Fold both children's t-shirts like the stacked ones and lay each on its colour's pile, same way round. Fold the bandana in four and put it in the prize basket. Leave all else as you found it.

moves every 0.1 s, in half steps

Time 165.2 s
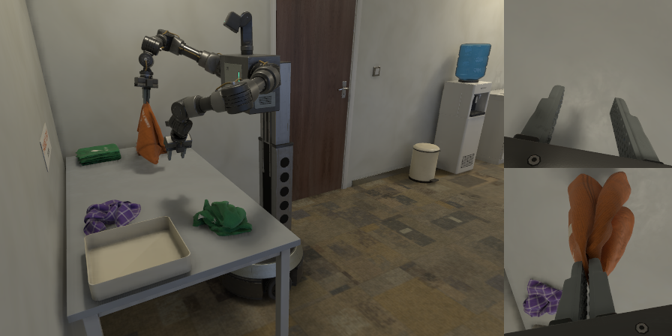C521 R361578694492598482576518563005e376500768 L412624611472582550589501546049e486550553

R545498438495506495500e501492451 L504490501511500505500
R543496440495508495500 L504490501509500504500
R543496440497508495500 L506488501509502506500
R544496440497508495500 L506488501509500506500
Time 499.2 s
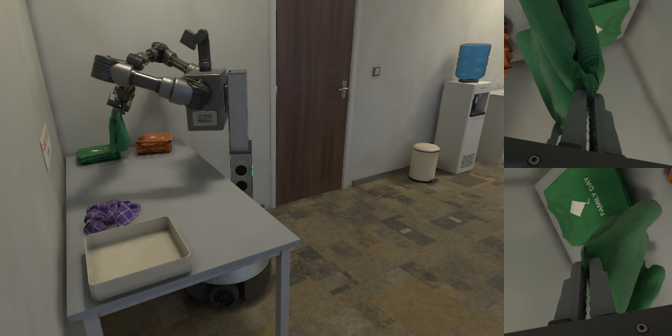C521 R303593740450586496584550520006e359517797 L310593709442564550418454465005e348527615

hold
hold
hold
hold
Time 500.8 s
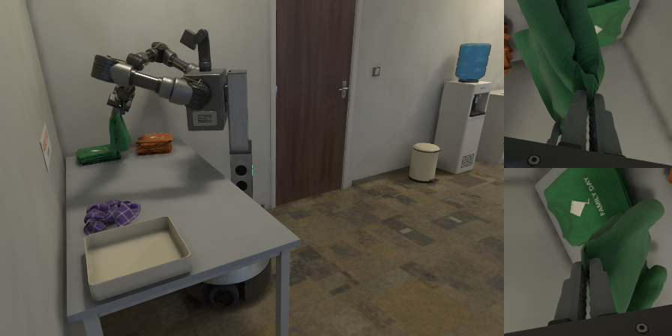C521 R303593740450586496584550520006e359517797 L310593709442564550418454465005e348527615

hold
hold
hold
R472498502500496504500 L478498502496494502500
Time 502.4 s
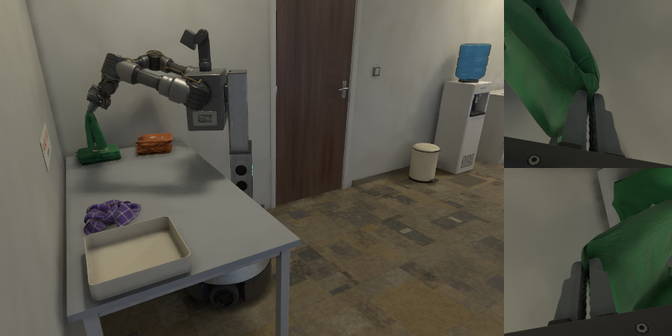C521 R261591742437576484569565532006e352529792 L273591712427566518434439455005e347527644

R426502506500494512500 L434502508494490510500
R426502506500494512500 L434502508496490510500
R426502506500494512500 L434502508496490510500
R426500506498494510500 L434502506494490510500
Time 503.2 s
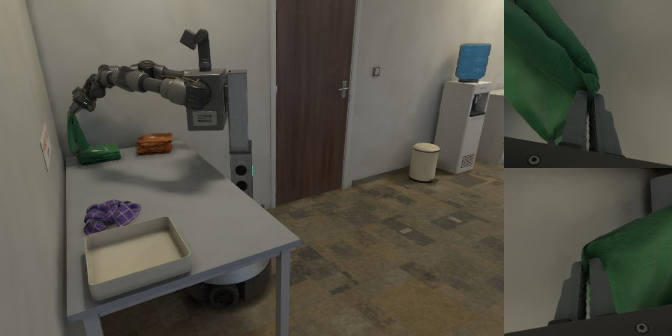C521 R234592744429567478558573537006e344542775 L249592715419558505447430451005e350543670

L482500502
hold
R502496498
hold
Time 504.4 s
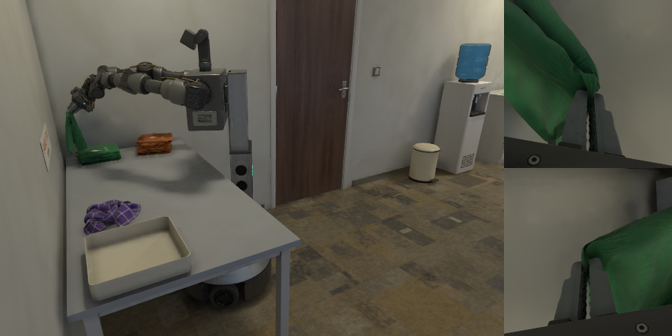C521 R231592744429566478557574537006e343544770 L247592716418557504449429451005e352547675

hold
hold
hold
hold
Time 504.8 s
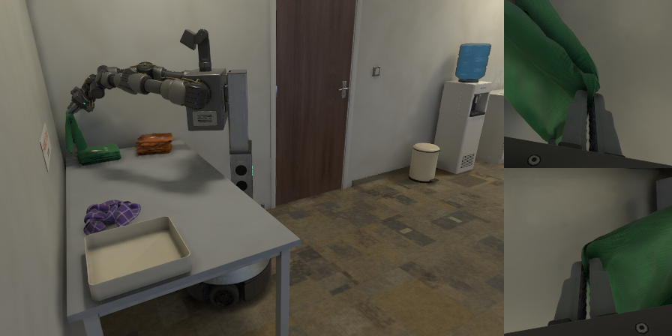C521 R231592744429566478557574537006e343544770 L247592716418557504449429451005e352547675

hold
hold
hold
hold
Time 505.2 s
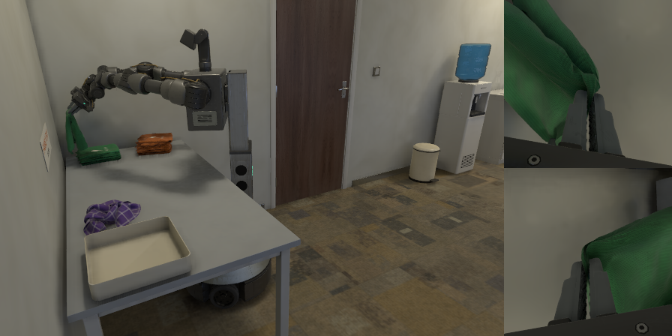C521 R231592744429566478557574537006e343544770 L247592716418557504449429451005e352547675

hold
hold
hold
hold
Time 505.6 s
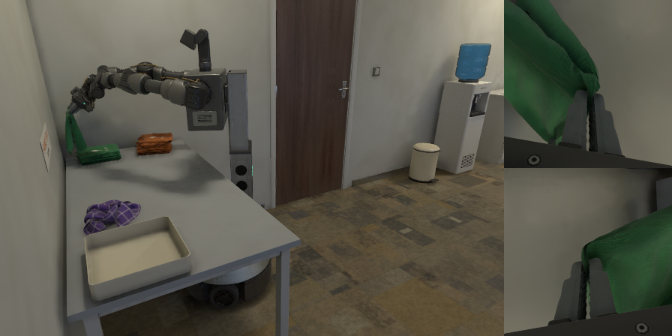C521 R231592744429566478557574537006e343544770 L247592716418557504449429451005e352547675

hold
hold
hold
hold
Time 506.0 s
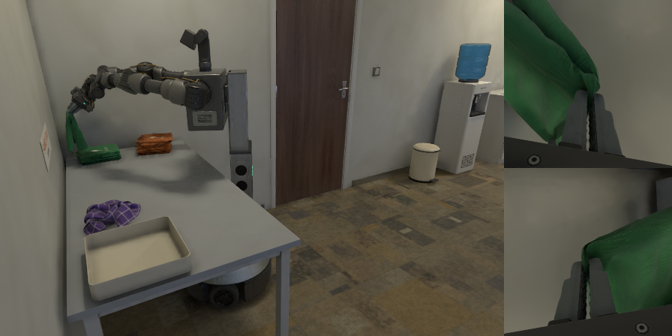C521 R231592744429566478557574537006e343544770 L247592716418557504449429451005e352547675

hold
R504506490 L504506488500498502500
R508516480500498502500 L508514478
R512522472 L512520470
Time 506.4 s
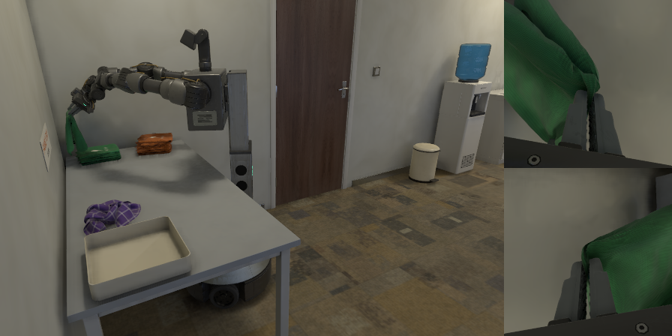C521 R232594742428566477556574537006e343545771 L247594713417556503450429451005e350545671

R512522472 L512520472
R508524484 L510522482498500500500
R504526496 L506526494
R502528504 L504530500
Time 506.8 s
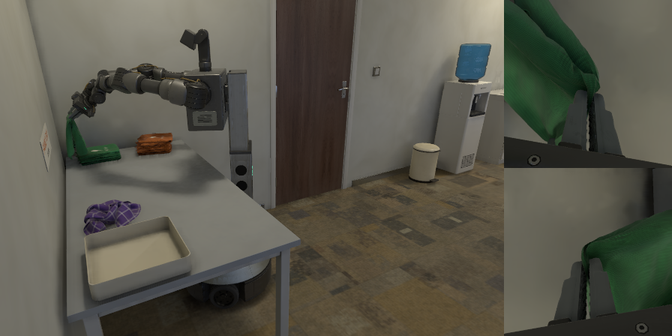C521 R233599739428566477556574537006e343546773 L249599710417556503450428452005e348544664

R502528506 L502528504
R506526518e502506524 L504524516
R508520532e506498536 L508520532
R512514538502500500500 L514516536
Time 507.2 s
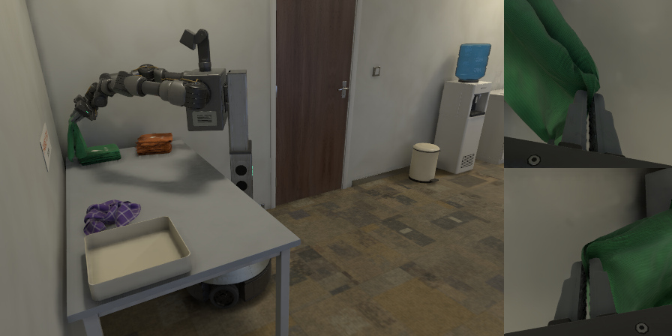C521 R234603743428566477556574537006e344548777 L250603714418556503450429451005e348548668

R516514532502500498500 L518514532502500498500
R516514524502500496500 L518514522502500496500
R516514518502500496500 L516516518502500496500
R522518518 L522518516502500496500
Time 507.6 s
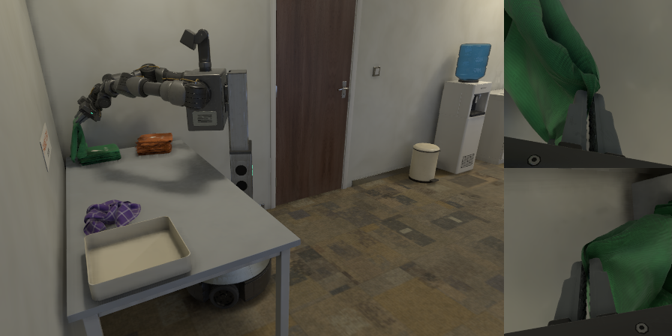C521 R238606748430568478558572538006e345547783 L253607719419558503448430451005e350551672

R530522522502500498500 L530522520
R534524522502502496500 L534522520502502496500
R534524520 L536524520
R536526518504500496500 L536526516502500496500
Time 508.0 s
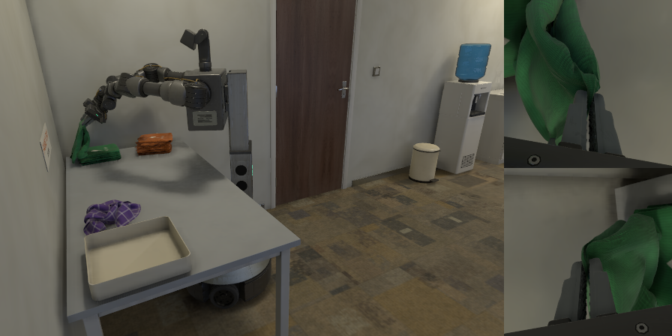C521 R244611752431569479559571539006e347547790 L260611723420560505446432450005e350551671

R538528520504500496500 L538530518502500496500
R538530522502500496500 L540530522502500496500
R538530524502500496500 L540530522500502496500
R538532524502500496500 L540532522502502496500
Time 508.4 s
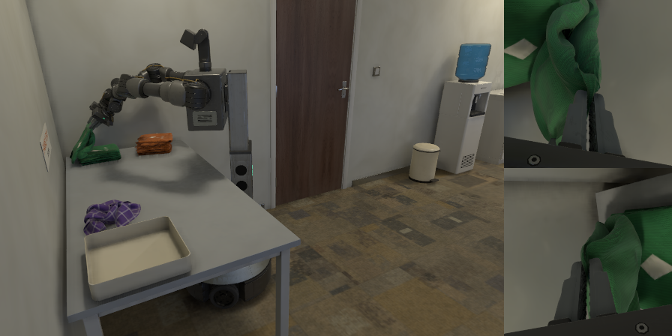C521 R252617756433572480561568540006e350548798 L267617727422562506444434450005e350552671

R540532522502500496500 L540532520502500496500e500518502
R540534522502500494500 L540532520502500494500
R536530520 L536530518
R524520514502500498500 L524520514
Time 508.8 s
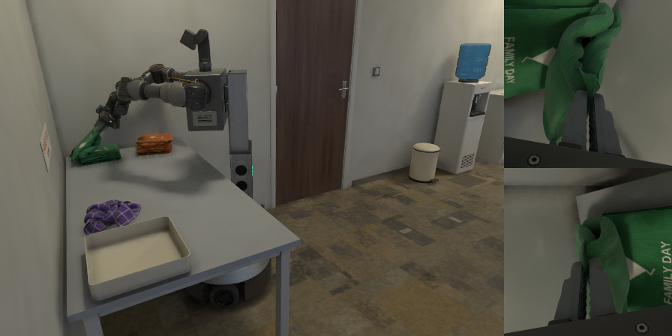C521 R259623760435574481563566541006e352549805 L274623731424564507442436450005e350555672

hold
L502500498
hold
hold
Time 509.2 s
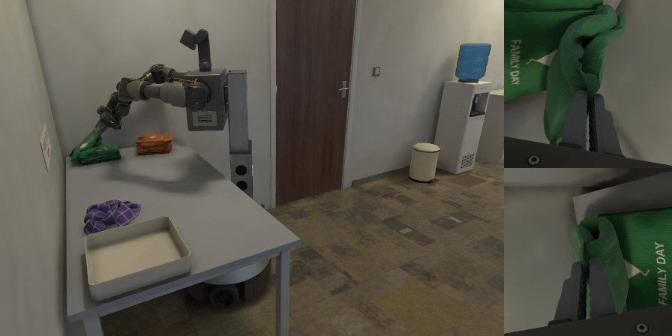C521 R260624760435574481563566541006e353550806 L275624731424564507442436450005e350556673

hold
R500500502
hold
hold
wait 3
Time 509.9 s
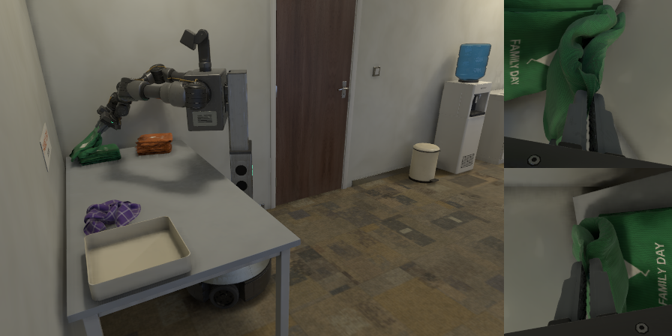C521 R260624760435574481563566541006e353550806 L275624731424564507442436450005e350556673

hold
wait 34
R516512508502502498500 L516512508502500498500
R530526514502502496500 L532524514504502496500
R540534520502502494500e512500522 L544534520504502494500
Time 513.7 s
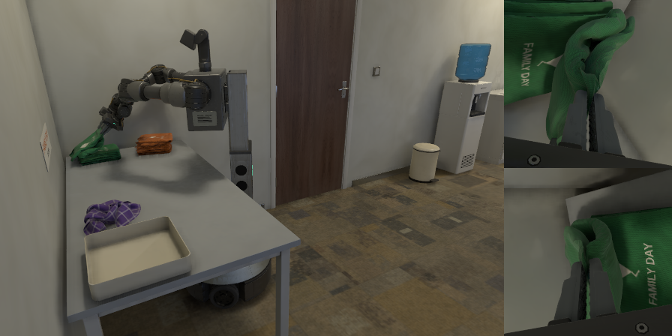C521 R262626761436575482564565541006e354550807 L278626732425565508441438449005e350557673

R540534522502502494500e512502522 L542534520504502494500
R538534520 L542536520e502524506
R536536518502500496500 L536534518502500496500e500534504
R534534518504500496500 L536534518502500496500e502534504
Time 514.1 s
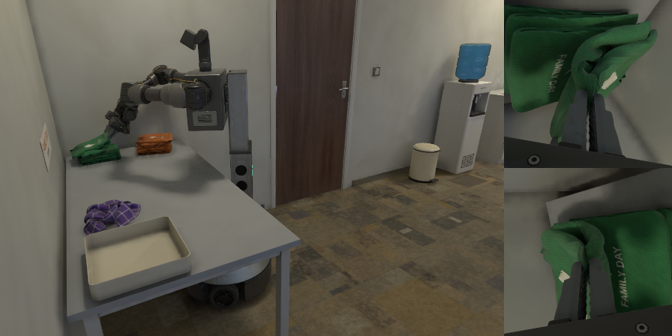C521 R271634765439577483567562541006e356552812 L286634737427568510438441449005e350561673

R534532520 L534532518502500496500e502528506
R530530516502500496500 L530528516502502496500e506528504
R526528514 L526528514e504532502
R522526512502502498500 L522526510e504530502
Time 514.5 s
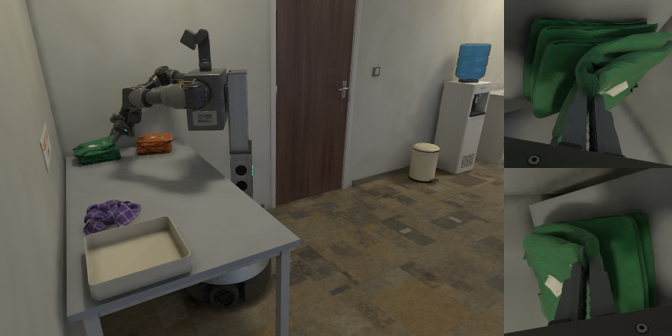C521 R276640768440579484568560542006e358554816 L292640740429569511436443449005e351567674

R520528512502502498500 L522528510500500498500e504526504
R520536512502500498500 L522534512502500496500e506532504
R520540512502500498500 L522540512e506540500
R516532508 L516530508
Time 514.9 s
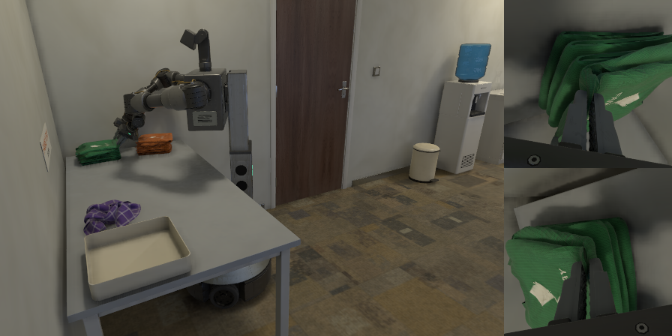C521 R280647771441580486569558542006e359557817 L296647742430570512435444448005e352574675

R506512504
hold
hold
L500500498
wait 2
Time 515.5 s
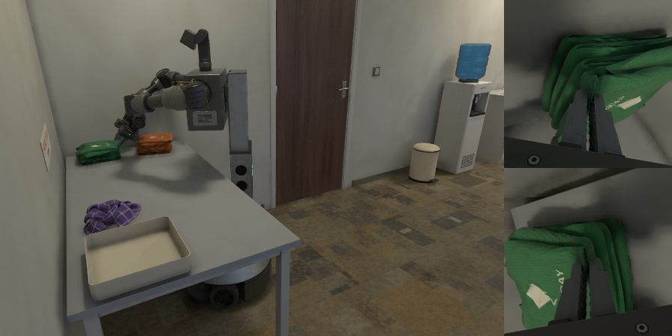C521 R281647771441580486569558542006e360558818 L296647742430570512435444448005e352575675

hold
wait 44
R500502500500500500510 L502502500500500500510
hold
R500504500500498498500 L500504500
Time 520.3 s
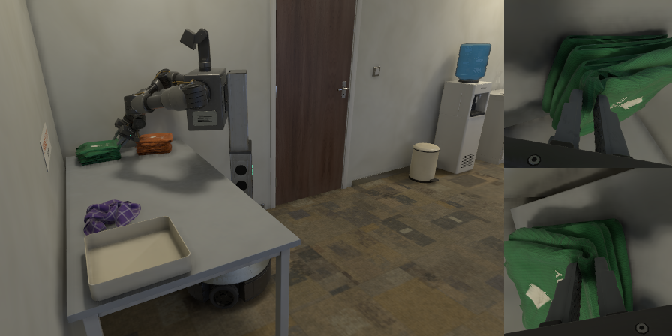C521 R281648771441580486569558542016e360558818 L296648742430570512435444448015e352576675

R500502500500498498506 L500502500498500500508
R504500500 L504500500
R510492502 L512492500
R522476506 L526478500
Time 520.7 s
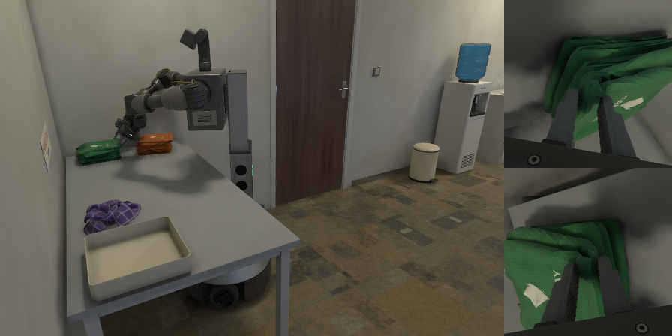C521 R282647771442580485569558543022e360558818 L298647742430570511435443449022e353576675

R532458504502500498500 L538462500502500500500
R530448496502500494500 L540450492504500498500
R522446484504500494503 L534446480508500496503
R512450478504502492500 L528446470510500494500
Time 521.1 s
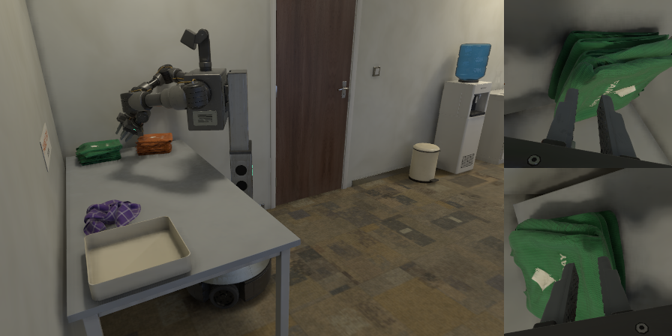C521 R287638770444582487571555544022e362552821 L305638740431571514434446447024e350571671

R508452476504500492507 L526450466512498494507
R504456476e490460478 L526458452516492492500e478466448
R502462478502498494500 L528466436520486488500e476454436
R498466476 L530472422520482484500e476442430
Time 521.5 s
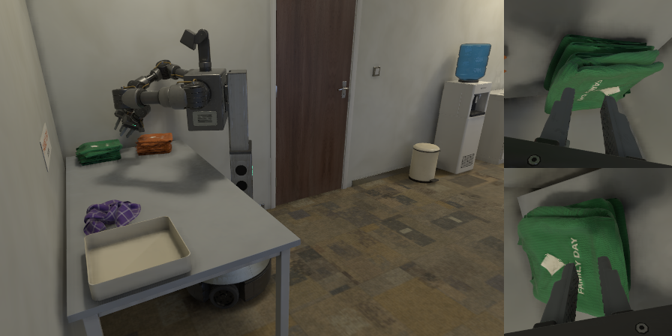C521 R288629766448585488573551545028e361544817 L310630730434573519435457438029e345565661

R496468474500498494500 L532474418522480482500e480436428
R496468474500498494500 L532476418520480482500e486434430
R498468476500498494500 L532478420520480482500e492428428
R498468476500498496500 L532476422520478482500e498424432
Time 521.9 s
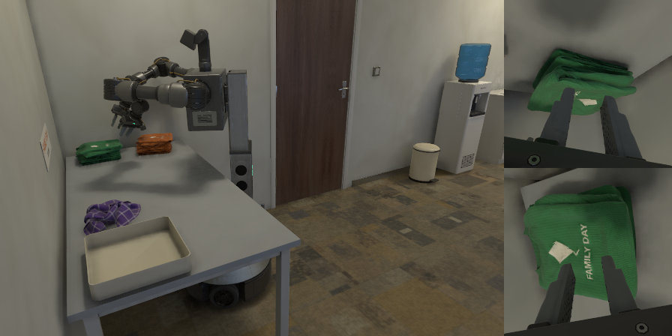C521 R287623761452586487574549546029e359539813 L316625714440577521440474425029e342552647

R498468476500498496500 L532474422520478482500e502426426
R498468476502498496500 L532474422518478482500e508422426
R496468476502496496504 L532476418518478480504e510438418
R496476480502496496500 L532486414516478480500e510464414
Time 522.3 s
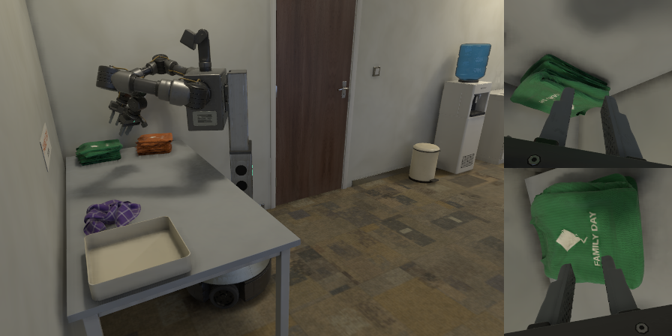C521 R286618757454588487575547547029e357535808 L322620701445581523448489415029e343538633

R494482486500496496500 L532494410514476480500e510484410
R494488488500496498500 L532500408512474480500e514488412
R494488490502496498500 L532500408512472482500
R496486492502496498500 L532500410512472482500
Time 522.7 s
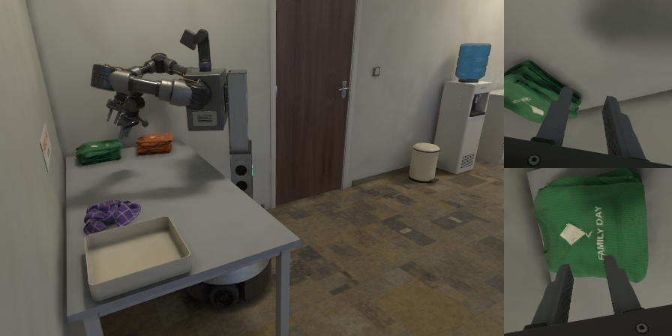C521 R285615754456589486574545550033e357533806 L329619681453585522465504406033e346536615

R496486490502494498500 L532500408510472482500
R496486488 L532502406510472482500
R494488488502494498500 L532500408510472482500
R494486490 L532500410508472482500
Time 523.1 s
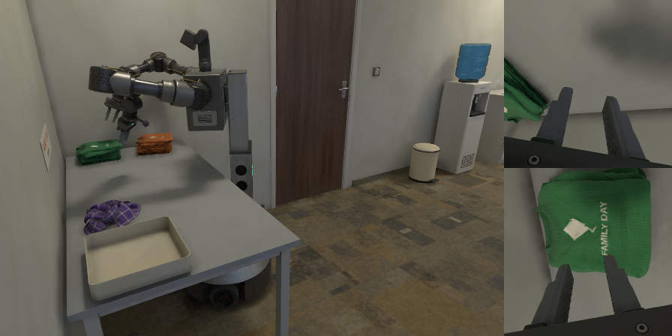C521 R284612752458590485573543553033e356532803 L335619663459589520485515402033e351536596

R496488490502494498500 L532500408508472482500e550494410
R496486490 L532500408508472484500e556498408
R496488490502494498500 L534500408508470484500
R494486490 L534500410506470484500
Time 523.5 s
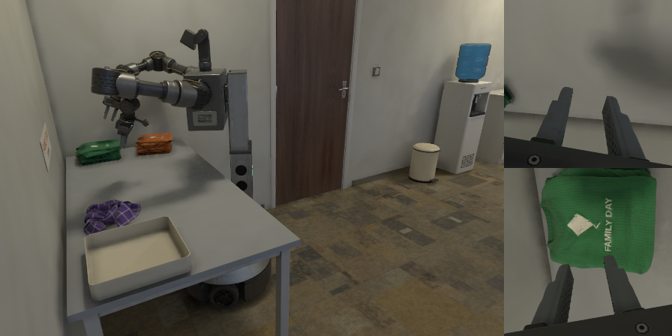C521 R283609750459590485572542556033e355530801 L341619645466592517506520402033e362536578

R494486490502494498500 L532500408506470484500
R494486490 L530500408506472484500
R496488490500494498500 L530500414506472484500
R498492494 L522500442502482490500
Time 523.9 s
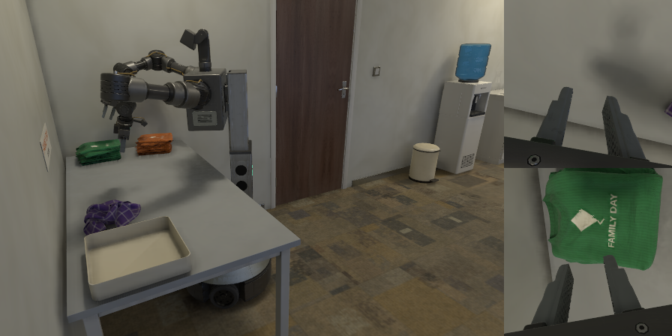C521 R282607748461591484570540558033e355529798 L346619629472595515525523406033e376539561

L510500478500492496500
hold
hold
hold
